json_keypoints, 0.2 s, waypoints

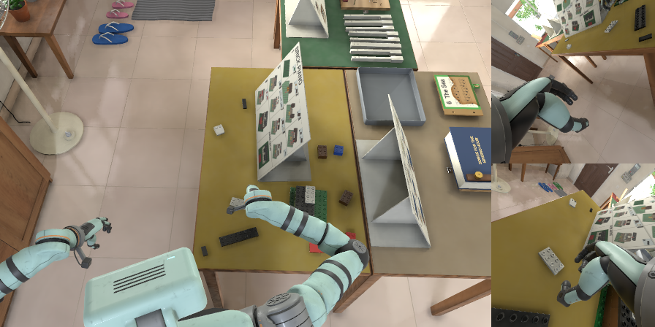R 494 -253 840, -4 11 -99, 96 -28 -7, 27, tips 13 12 91, 13 66 92, 6 37 62. L 448 201 917, 0 0 -100, -82 57 0, 39, tips 12 -13 104, 18 -65 105, 3 -65 105. Base. Camera -40 -119 2014, 50 -11 -86, -22 -98 0
{"right": {"points": [499.0, -266.0, 959.0, 471.0, -246.2, 841.6, 516.3, -259.3, 838.1], "thumb": [13.2, 11.8, 90.6], "index": [13.3, 66.3, 91.7], "middle": [5.6, 36.9, 62.5]}, "left": {"points": [447.8, 201.5, 1037.5, 423.7, 218.1, 917.5, 471.7, 184.4, 917.5], "thumb": [12.4, -13.5, 104.1], "index": [17.8, -64.6, 105.0], "middle": [3.2, -64.9, 105.1]}, "base": [0.0, 0.0, 0.000]}

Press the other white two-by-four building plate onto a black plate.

{"right": {"points": [519.0, -243.3, 949.6, 496.6, -220.4, 831.5, 538.7, -241.5, 828.9], "thumb": [13.2, 11.6, 90.6], "index": [13.3, 66.4, 91.7], "middle": [5.6, 36.9, 62.6]}, "left": {"points": [447.5, 201.8, 1037.1, 423.3, 218.4, 917.0, 471.7, 184.4, 917.2], "thumb": [12.6, -13.2, 104.1], "index": [17.8, -65.1, 105.0], "middle": [3.2, -65.7, 105.4]}}
